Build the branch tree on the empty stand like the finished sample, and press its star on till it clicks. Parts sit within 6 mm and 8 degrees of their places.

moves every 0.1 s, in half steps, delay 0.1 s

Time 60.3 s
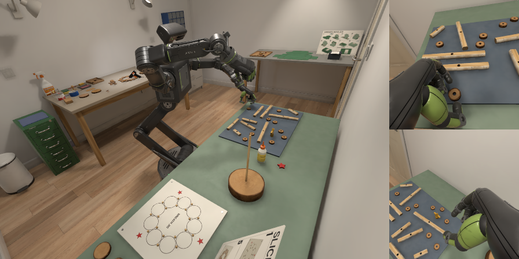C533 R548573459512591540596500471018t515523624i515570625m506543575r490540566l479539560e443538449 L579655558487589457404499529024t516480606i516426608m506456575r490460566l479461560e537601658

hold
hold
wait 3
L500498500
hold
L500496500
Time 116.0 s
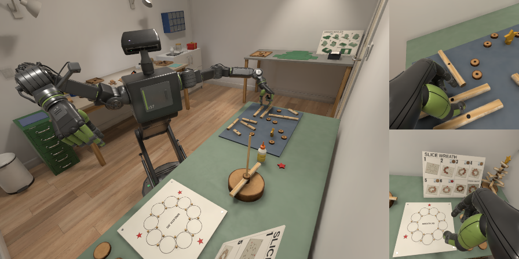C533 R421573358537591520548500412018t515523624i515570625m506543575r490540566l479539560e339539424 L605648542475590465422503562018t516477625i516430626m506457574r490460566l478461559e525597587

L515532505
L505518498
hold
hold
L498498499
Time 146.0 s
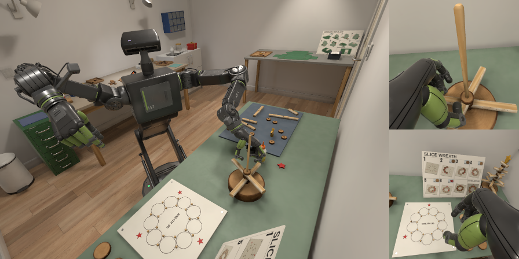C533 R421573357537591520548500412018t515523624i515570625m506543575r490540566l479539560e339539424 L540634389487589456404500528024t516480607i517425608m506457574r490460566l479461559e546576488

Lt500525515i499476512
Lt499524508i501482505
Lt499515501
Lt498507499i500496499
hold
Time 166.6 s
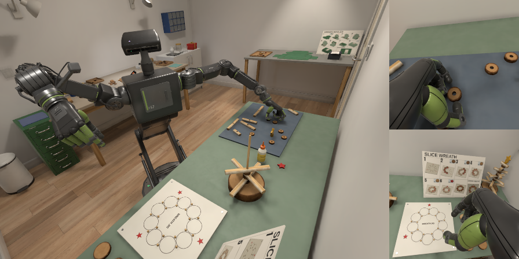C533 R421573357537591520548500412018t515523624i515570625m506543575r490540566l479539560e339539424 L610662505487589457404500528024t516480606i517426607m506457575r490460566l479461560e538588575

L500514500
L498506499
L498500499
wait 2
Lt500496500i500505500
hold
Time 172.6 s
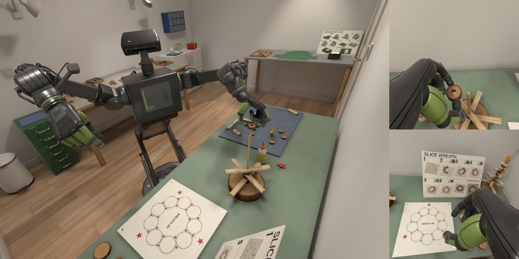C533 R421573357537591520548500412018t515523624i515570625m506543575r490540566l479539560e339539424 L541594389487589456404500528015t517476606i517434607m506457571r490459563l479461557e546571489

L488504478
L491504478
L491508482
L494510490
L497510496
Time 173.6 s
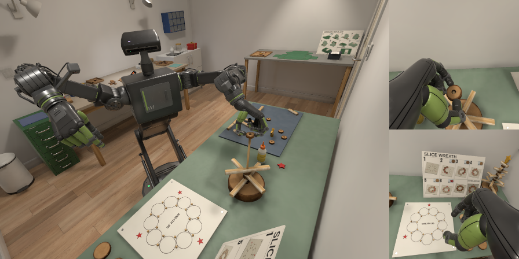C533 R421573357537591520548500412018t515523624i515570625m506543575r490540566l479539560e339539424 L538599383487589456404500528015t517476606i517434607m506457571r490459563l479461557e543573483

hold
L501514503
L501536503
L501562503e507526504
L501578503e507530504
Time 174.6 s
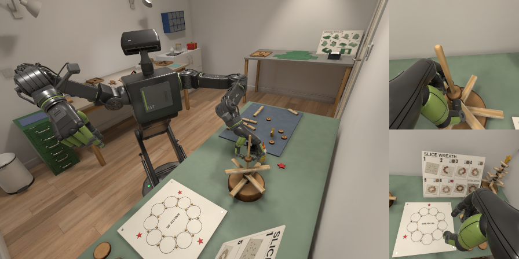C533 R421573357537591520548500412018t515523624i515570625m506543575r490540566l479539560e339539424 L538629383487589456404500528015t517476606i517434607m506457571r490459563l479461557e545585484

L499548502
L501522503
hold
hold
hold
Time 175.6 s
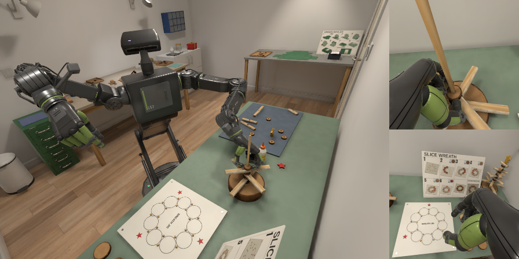C533 R421573357537591520548500412018t515523624i515570625m506543575r490540566l479539560e339539424 L538638383487589456404500528017t517477606i517433608m506457571r490459563l479461557e545591484

Lt499503500i499494500m500500502r500500502l500500502
Lt500500499m500500503
Lr500500502
Ll500500501
hold
L502492505
L504484511m500500501
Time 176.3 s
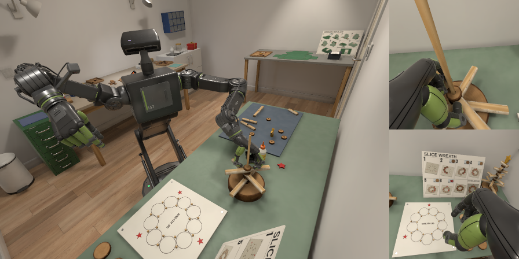C533 R421573357537591520548500412018t515523624i515570625m506543575r490540566l479539560e339539424 L538638383487589456404500528024t517480606i516426608m506457574r490459566l479461559e545591484

L506470519
L507460526
L507458526e512476520
L505466521
L504478515
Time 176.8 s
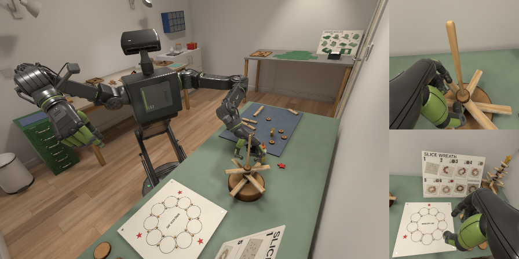C533 R421573357537591520548500412018t515523624i515570625m506543575r490540566l479539560e339539424 L539631388488589456404500528024t517480606i516426608m506457575r490459566l479461559e547587488

L501490507
hold
hold
hold
Lt500500501i500499502
Lt501504509i499493510
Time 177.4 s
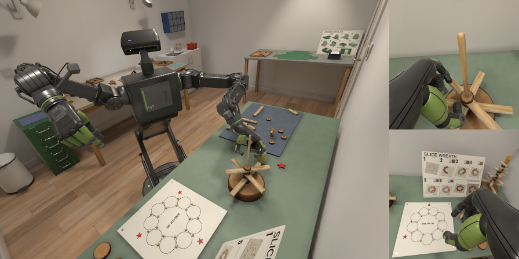C533 R421573357537591520548500412018t515523624i515570625m506543575r490540566l479539560e339539424 L540628389487589456404500528024t517480606i516426608m506457575r490459566l479461559e548586490

Lt503515516i498481516
Lt499525515i499475513
Lt498526507i500482505
Lt498515501i501491499
Lt499506499i501496499
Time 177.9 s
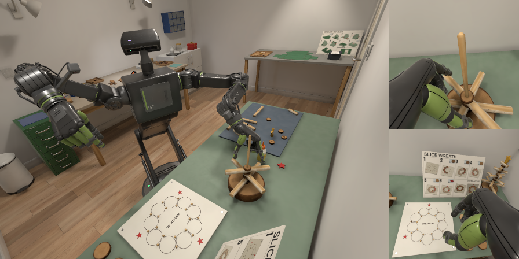C533 R421573357537591520548500412018t515523624i515570625m506543575r490540566l479539560e339539424 L540628389487589456404500528066t516509624i515399625m506457575r490459566l479461559e548586490

Lt499502499
hold
hold
L504496518t500487501i500508501
L512496538500502500500t500482502i500512502
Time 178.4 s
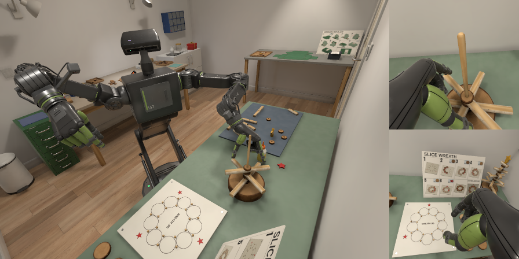C533 R421573357537591520548500412018t515523624i515570625m506543575r490540566l479539560e339539424 L540628389487589456404500528070t515511623i515395624m506457575r490459566l479461559e548586490

L524494568500504500500t500484501i500512501
L531494594500506500500t499487500
L538494611501508498500t499488500i499502498
L540494616503508499500t500487500i500506499
Re503502499 L539494618502508501500t501489500i500509499e510494631
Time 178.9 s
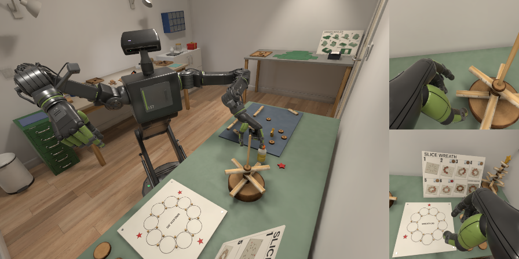C533 R421573357537591520548500412018t515523624i515570625m506543575r490540566l479539560e339539424 L547627412486589457405501532037t515486624i515411626m506457575r490459566l479461559e555586510

L539494618500508500500t500493500i500510500
L539494618500508500500t500499500i500512500
L539494618502508501500t500499500i500511500
L539498618502508501500t500496499i500504499m500500499
L538500616501508498500t501483496i501513497m500500497r500500498l500500498
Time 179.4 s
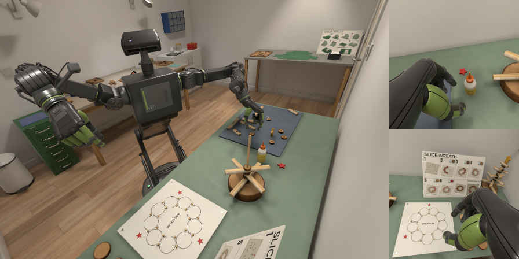C533 R421573357537591520548500412018t515523624i515570625m506543575r490540566l479539560e339539424 L558626443483590459408501539020t515478625i515428625m506457574r490459566l479461559e553586546

L538502616501508498500t500497499i500505499m499500500r500501500l501500500
L537506617500508500500t501493498i501511498m500500498r500500498l500500499
L539512618502508501500t499509502i499494502m500500502r500500501l500500501e425506599
L540514616503508499500e424508585
L539518614501508498500e426508572
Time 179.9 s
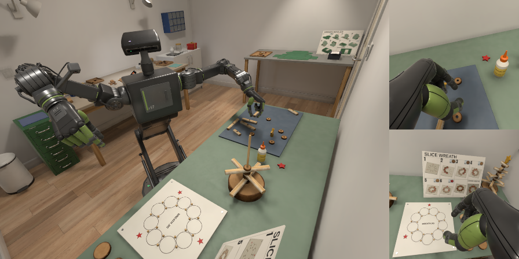C533 R421573357537591520548500412018t515523624i515570625m506543575r490540566l479539560e339539424 L568628475481590460411501545012t515472623i516434625m506457573r490460565l479461559e537587577

L539520614501508498500i500498500e430506559
L540524612500508500500e435512550
L540528612500508500500e443518538
L539530614501508498500
L537530613503508499500
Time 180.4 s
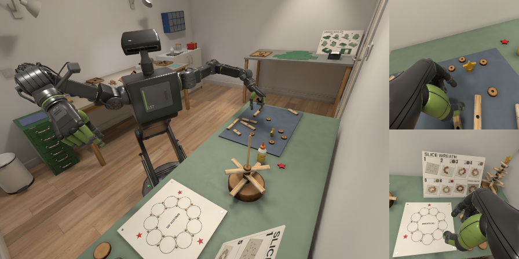C533 R421573357537591520548500412018t515523624i515570625m506543575r490540566l479539560e339539424 L579635506479590461414502551019t514477624i515430625m506457575r490460566l479461559e518590592

L538530611503508499500
L538528611501508498500
L537528608501508498500e491536500
L535530603501508498500
L532536579501508498500
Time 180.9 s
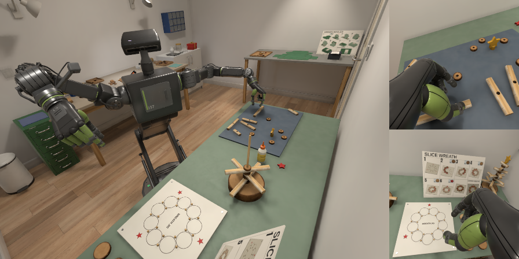C533 R421573357537591520548500412018t515523624i515570625m506543575r490540566l479539560e339539424 L589643537477590463418503557019t514477624i515430625m506457575r490460566l479461559e511598595

L526542551
L518540522503502499500
L511534505
L506518496
L502504496
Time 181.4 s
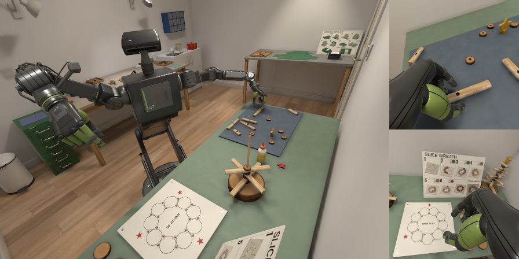C533 R421573358537591520548500412018t515523624i515570625m506543575r490540566l479539560e339539424 L594653547476590464420503560019t514477624i515430625m506457575r490460566l479461559e514604593

hold
L498498499
hold
hold
L499498497
L498498495
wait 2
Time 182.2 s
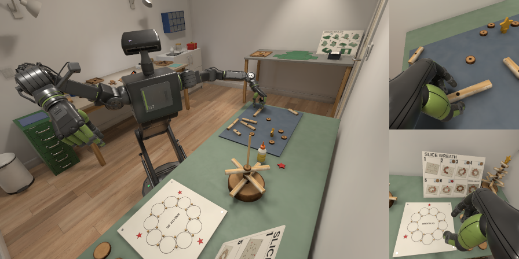C533 R421573358537591520548500412018t515523624i515570625m506543575r490540566l479539560e339539424 L594654546477590464420503559019t514477624i515430625m506457575r490460566l479461559e515604593

hold
L504506496
L508516493
L508522493
L505524494
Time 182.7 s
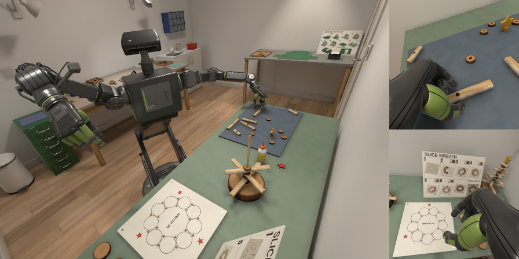C533 R421573358537591520548500412018t515523624i515570625m506543575r490540566l479539560e339539424 L595656545477590464420503560019t514477624i515430625m506457575r490460566l479461559e516604592

L503522495
L500516496
hold
L498502499
hold
hold
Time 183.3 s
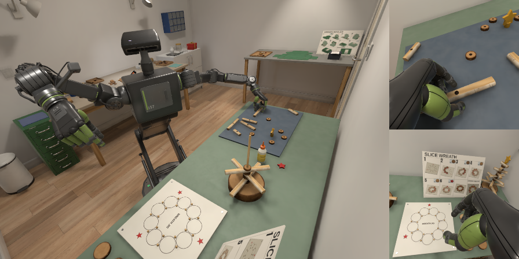C533 R421573358537591520548500412018t515523624i515570625m506543575r490540566l479539560e339539424 L596660545477590464420503559018t515477624i515430625m506457575r490460566l479461559e517606591

Lt500495500i500505500
hold
Lt500495500i500505500
Lt500495500i500505500
Li500505500
Lt499495500i500505500
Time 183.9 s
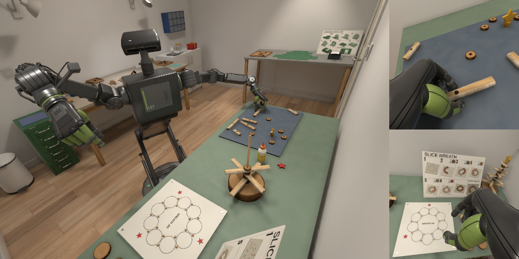C533 R421573358537591520548500412018t515523624i515570625m506543575r490540566l479539560e339539424 L596660545477590464420503559010t516472625i515436626m506457575r490460566l479461559e517606591

Lt499495500i500505500
Lt499497500i500501500
Lt500495498i501505498m500500499
Lt500492497i502508497m500500497r500500497l501500497
hold
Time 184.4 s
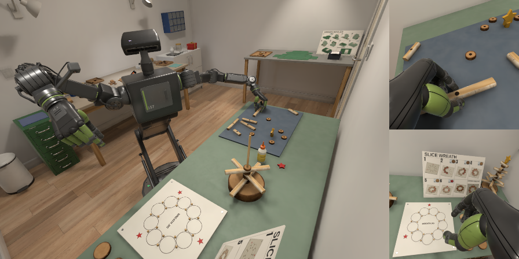C533 R421573358537591520548500412018t515523624i515570625m506543575r490540566l479539560e339539424 L596660545477590464420503559007t516471625i516440625m506457574r490460566l479461559e517606591

Lt500491498i501507498m500500497r500500497
Lt499491498m500500497r500500497l500500498
Lm500500497l500500498
Lm500500497r500500497l500499498
L501492498
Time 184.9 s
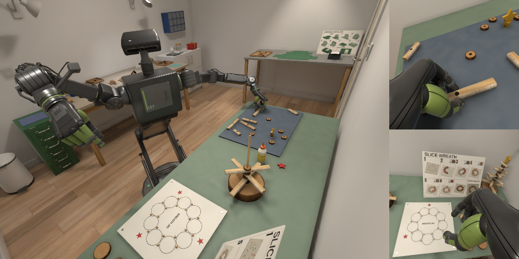C533 R421573358537591520548500412018t515523624i515570625m506543575r490540566l479539560e339539424 L596660545477590464420503559007t516471624i516440625m506457569r491460561l479461555e517606591

L499478497m500500497r499499498l500499498
L494460486t501493499i501506499
L487444469t501495499i500504499m500499499r500499499
L480440443500496500500r500499501l500500501
L471446420500494500500t501495499m500500501
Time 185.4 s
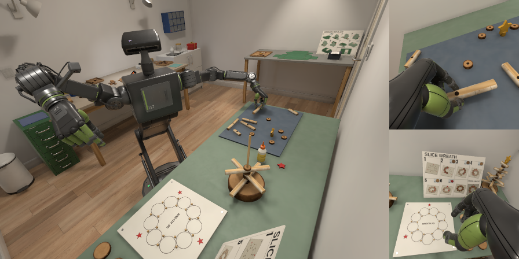C533 R421573358537591520548500412018t515523624i515570625m506543575r490540566l479539560e339539424 L594651540477591464419503559007t515470624i516439626m507456566r490459558l478460553e516603592

L464450403500494500500m500500502
L463448396500492500500
L462448393500492500500t501494499i501506499e516468495
L460448393499492502500t501493498i501507498
L462448393497492501500t501492498i501508498m500500499
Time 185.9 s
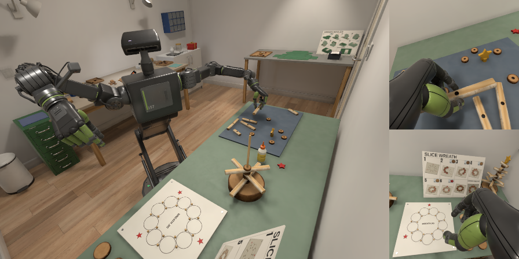C533 R421573357537591520548500412018t515523624i515570625m506543575r490540566l479539560e339539424 L585638514480591464416503554007t516470625i516439626m507456568r490458560l478460554e516594593

L462448393499492502500i501509497m500500498r500500499l501500499
L462448393500492500500t501492498r500500498
L462448393500492500500m500500498l500499499e555488458
L462448393497492501500t501491498l500499499e562498448
L462446393497490501500e566500435
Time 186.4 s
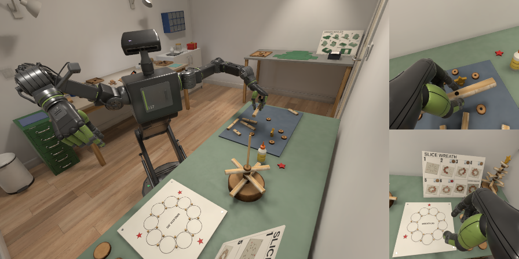C533 R421573357537591520548500412018t515523624i515570625m506543575r490540566l479539560e339539424 L575624485482591462412503547007t516470624i516440626m507456565r490458558l478459553e528587586

L462446393500490500500
L462448393500492500500
L462448393500492500500
L463448396500492500500
L463446396500492500500t501494499i501506499
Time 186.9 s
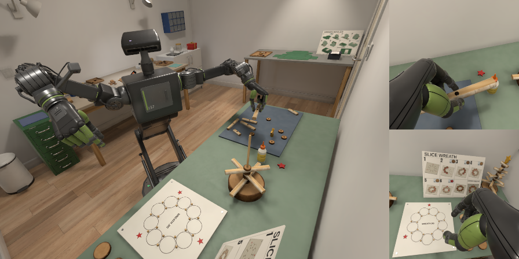C533 R421573357537591520548500412018t515523624i515570625m506543575r490540566l479539560e339539424 L565611456485591460409503540007t516470625i516440626m507456565r490458558l478459552e546586564

L461446395500492500500t501493498i501507498m500500501r500500501l500500501
L461446395498492499500t501494499i501506499l500501501e528476369
L461448395498492499500t500494499i501506498m500500502r500500502l501501502e515468369
L461448395500492500500e503466369
L460448397500492500500m500500502e491462372
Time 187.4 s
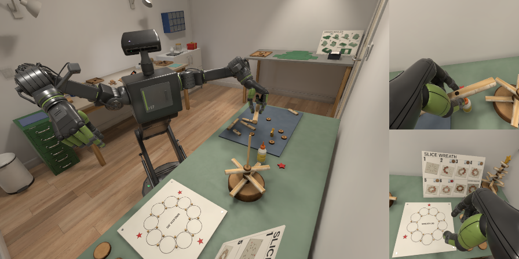C533 R421573357537591520548500412018t515523624i515570625m506543575r490540566l479539560e339539424 L556597428488591459406502533007t516470625i516440626m507456566r490458559l479460554e556581530

L462448398500492500500
L462448398498492499500
L464464403498492499500
L466488411498492499500
L473506428498494499500
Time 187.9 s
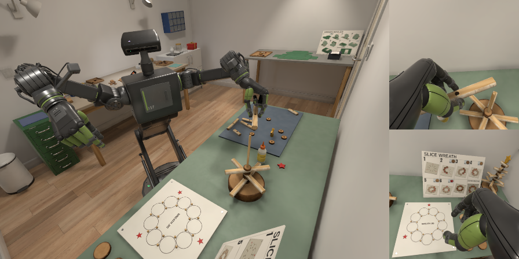C533 R421573357537591520548500412018t515523624i515570625m506543575r490540566l479539560e339539424 L546586400491591459403502526007t516470625i516440626m507456568r490458560l479460554e550571497

L481516453t501493498i501507498
L492516476498498499500i501506498m500500499
Lt500494498
hold
Lm500500501
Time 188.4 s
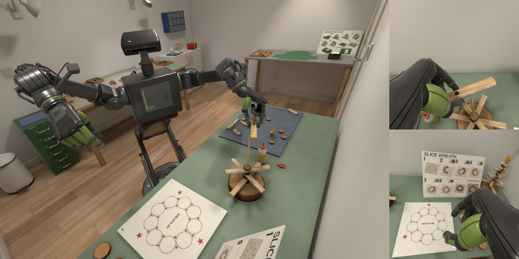C533 R421573357537591520548500412018t515523624i515570625m506543575r490540566l479539560e339539424 L543589390492591458403503524007t516470625i516440625m507456567r490458560l479460554e544571486

hold
L499498502
hold
L500498504
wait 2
L500498504
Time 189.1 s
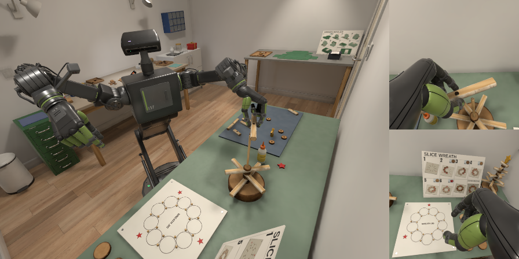C533 R421573357537591520548500412018t515523624i515570625m506543575r490540566l479539560e339539424 L543589390492590458403503524007t516470624i516440625m507456568r490458560l479460554e544572486

hold
L499498502
L494498495
L489502486
L485504481e486490479
L486504479e486492479
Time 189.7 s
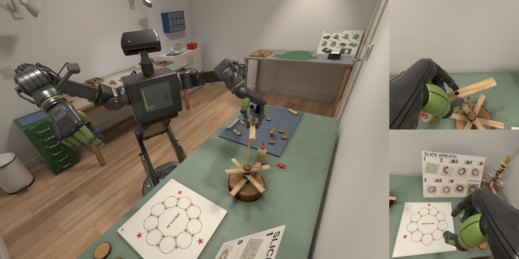C533 R421573357537591520548500412018t515523624i515570625m506543575r490540566l479539560e339539424 L541590388492591458403503524007t516470624i516440625m507456568r490458560l479460554e543572484

L487504482
L490510488
L496512496
L499510502
L501510503
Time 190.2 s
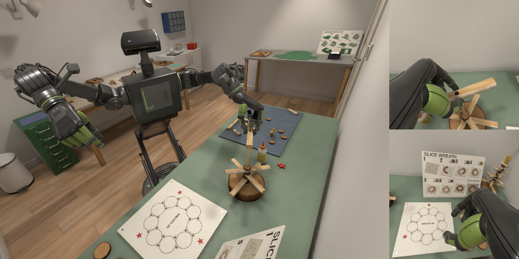C533 R421573357537591520548500412018t515523624i515570625m506543575r490540566l479539560e339539424 L538593384492591458403503524007t516470624i516440625m507456568r490458560l479460554e541571481

L503508504
hold
L501500503
hold
hold
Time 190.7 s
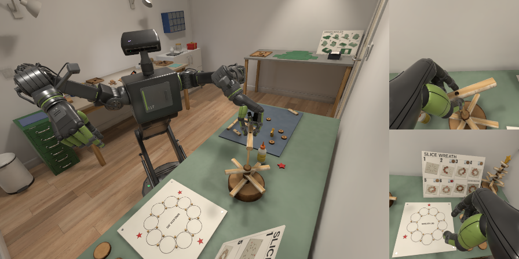C533 R421573357537591520548500412018t515523624i515570625m506543575r490540566l479539560e339539424 L538594384492591458403503524007t516470624i516440625m507456568r490458560l479460554e541572481

L500514504
L500534504
L501560503
L500578500
L501588503e507540504
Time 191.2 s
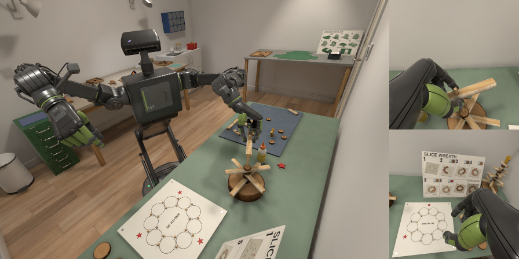C533 R420573357537591520548500412018t515523624i515570625m506543575r490540566l479539560e339539424 L538604384493591458403503524007t516470624i516440625m507456568r490458560l479460554e543576481

L501588503t501494499e506536505
L501588503
L499586502
L501568503
L501546503
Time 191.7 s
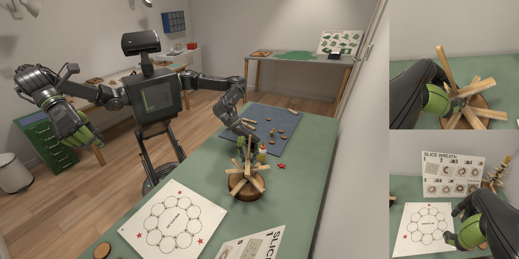C533 R421573357537591520548500412018t515523624i515570625m506543575r490540566l479539560e339540424 L538628384493591458403503524007t516470625i516440625m507456568r490458560l479460554e544588483

L501522503
hold
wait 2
L499500502t500495499i500504499
Lt500498500i500501500
Lt500501500i500499500
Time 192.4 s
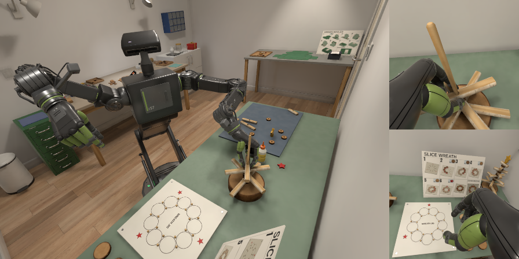C533 R421573357537591520548500412018t515523624i515570625m506543575r490540566l479539560e339540424 L538632384493590458403503524007t516470625i516439625m507456568r490458560l479460554e544591483

Lt500503500i500497500
Lt500505500i500495500
Lt499507500i499491500m500500502r500500502l500500502
Lt499504500i499493500
Lm499500502r500500502
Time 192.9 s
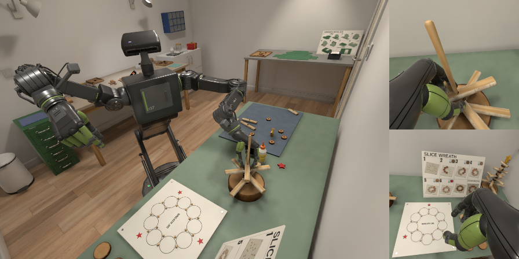C533 R421573357537591520548500412018t515523624i515570625m506543575r490540566l479539560e339540424 L538633384493591458403503524018t516477625i515431626m507456569r490458561l479460555e544591483

Lm499500502r500500502l500500502
Lm500500502
Lm500500502r500500502l500500502
L501498503i500501500m500500502
L501496503r500501501l500501501
L503488508m500500502r500501501
L504478515
L506466523r500501501l501500501e509480513
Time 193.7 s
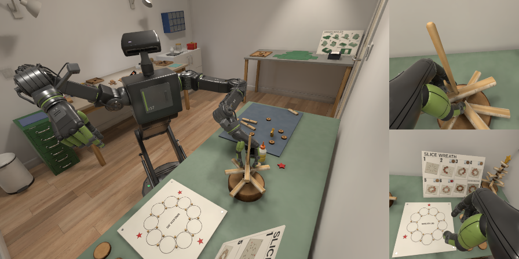C533 R421573357537591520548500412018t515523624i515570625m506543575r490540566l479539560e339540424 L538632385493591458403503524019t516477625i515429626m506456574r490459565l478461559e544591483

L506458528e512474520
L505460525
L504474518
L503482508
L502494505
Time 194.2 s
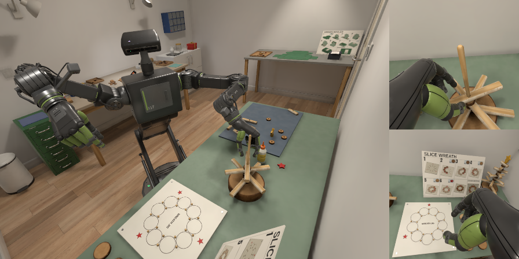C533 R421573357537591520548500412018t515523624i515570625m506543575r490540566l479539560e339539424 L540623390493590458403503524019t515477625i515430626m506456574r490460566l479461560e547586488

hold
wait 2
Lt500503500i500495501
Lt499514501i499483501
Lt500526500i500474500
Lt500529498i501475498
